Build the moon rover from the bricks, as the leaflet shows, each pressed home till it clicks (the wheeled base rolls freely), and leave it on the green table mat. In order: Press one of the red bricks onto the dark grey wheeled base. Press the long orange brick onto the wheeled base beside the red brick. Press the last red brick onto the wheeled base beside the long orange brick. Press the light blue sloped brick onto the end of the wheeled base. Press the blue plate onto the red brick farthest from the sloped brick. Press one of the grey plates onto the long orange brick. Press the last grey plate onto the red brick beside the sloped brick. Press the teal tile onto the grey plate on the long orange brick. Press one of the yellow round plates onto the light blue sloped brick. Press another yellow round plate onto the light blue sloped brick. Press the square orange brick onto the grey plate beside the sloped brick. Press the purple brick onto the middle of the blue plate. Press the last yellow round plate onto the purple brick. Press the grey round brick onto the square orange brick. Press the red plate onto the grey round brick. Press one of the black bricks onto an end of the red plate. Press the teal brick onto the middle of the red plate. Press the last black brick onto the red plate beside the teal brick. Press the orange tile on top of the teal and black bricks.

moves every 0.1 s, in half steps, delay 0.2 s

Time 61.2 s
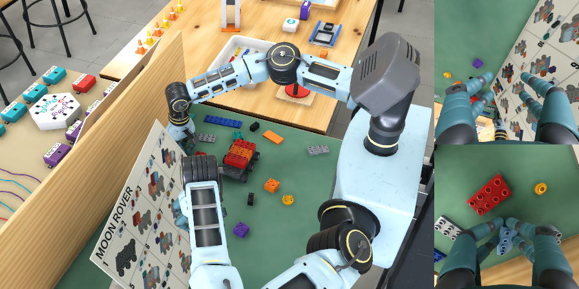C545 R460764508495600506420500441001t518488629i519506627m481516630r481481631e537690515 L479722412494597525403500476043t519530631i519471631m481470631r481530631e498676324

R499504469
hold
R501504483
hold
hold
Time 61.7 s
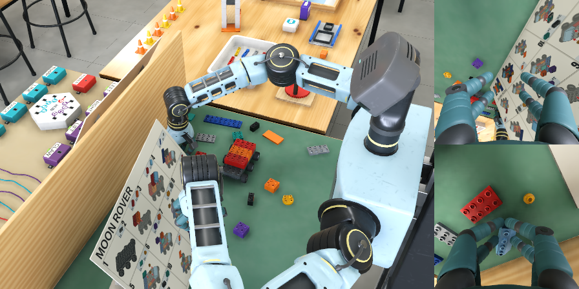C545 R459764504495600506419500441000t518489628i519505626m481513629r481480631e535690513 L479722413494597525403500476043t519530631i519471631m481470631r481530631e498676324

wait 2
R503502497t500497501i500504502m500495498r500512496
R504500499500500500500t500482504i500521506m500512503r500495501
R502498501t500468504i500540506m500532503r500476501
R502494501t500464502i500542503m500538502r500469500
R502474501t500475499m500530499r500473499
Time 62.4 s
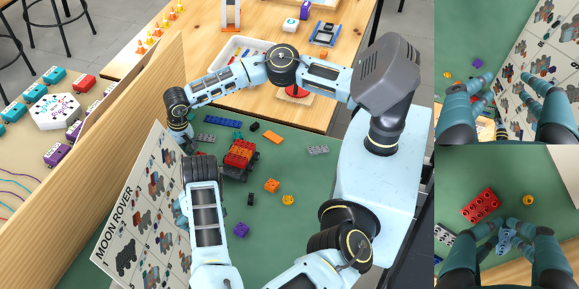C545 R459764503495600506419500441009t518484630i519510628m481514629r481479631e535690513 L479722412494597525403500476043t519530631i519471631m481470631r481530631e498676324

R504452501500498500500m500516498
R501432502503486503500
R497426503509470508500r500498500
R492442502515450514500m500501500
R490466501517432520500
